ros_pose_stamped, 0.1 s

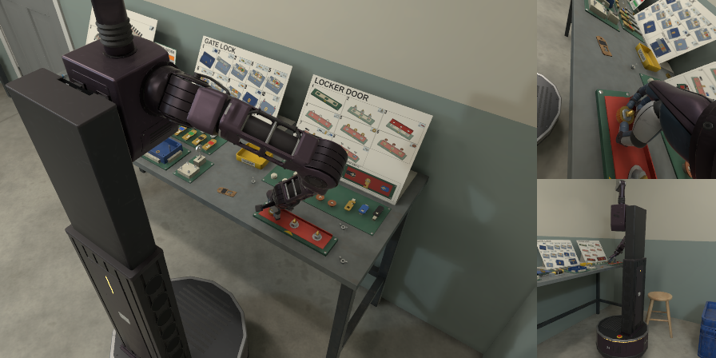R 292 -229 818, 0 0 -100, 65 76 0, 13, tips 11 21 91, 14 57 92, 5 38 53, -8 35 47, -18 35 43. Base. Camera -446 -742 1803, 59 43 -68, 59 -81 0
pose: {position: {x: 0.2919, y: -0.2286, z: 0.8185}, orientation: {x: -0.349, y: -0.937, z: -0.002, w: 0.002}}
gripper: {position: 0.0133}
thumb: {thumb_x: 0.0107, thumb_y: 0.0213, thumb_z: 0.0909}
index: {index_x: 0.0143, index_y: 0.0568, index_z: 0.0919}
middle: {middle_x: 0.0054, middle_y: 0.0377, middle_z: 0.0530}
ring: {ring_x: -0.0084, ring_y: 0.0352, ring_z: 0.0475}
little: {little_x: -0.0182, little_y: 0.0347, little_z: 0.0432}
base: {forward: 0.0000, left: 0.0000, turn_left: 0.000}

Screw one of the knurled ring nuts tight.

pose: {position: {x: 0.2919, y: -0.2296, z: 0.8181}, orientation: {x: -0.332, y: -0.943, z: -0.002, w: 0.002}}
gripper: {position: 0.0000}
thumb: {thumb_x: 0.0147, thumb_y: 0.0343, thumb_z: 0.0859}
index: {index_x: 0.0163, index_y: 0.0448, index_z: 0.0869}
middle: {middle_x: 0.0054, middle_y: 0.0377, middle_z: 0.0529}
ring: {ring_x: -0.0085, ring_y: 0.0347, ring_z: 0.0479}
little: {little_x: -0.0179, little_y: 0.0347, little_z: 0.0432}
base: {forward: -0.0001, left: -0.0001, turn_left: 0.000}
